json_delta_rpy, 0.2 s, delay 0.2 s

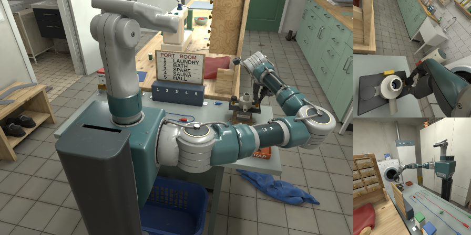R 593 -373 1008, 0 1 -100, 76 -65 0, 10, tips 12 29 124, 16 65 124, 6 44 67, -9 40 60, -21 39 54. Base. Camera -380 -223 1558, 80 18 -58, 22 -97 0

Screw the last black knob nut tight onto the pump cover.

{"arm": {"position": {"x": -1.0, "y": -1.4, "z": 0.5}, "rotation": {"roll": -0.2, "pitch": -0.1, "yaw": 21.8}, "grip": 0.12}, "base": {"forward": 0.1, "left": 0.2, "turn_left": 0.0}}
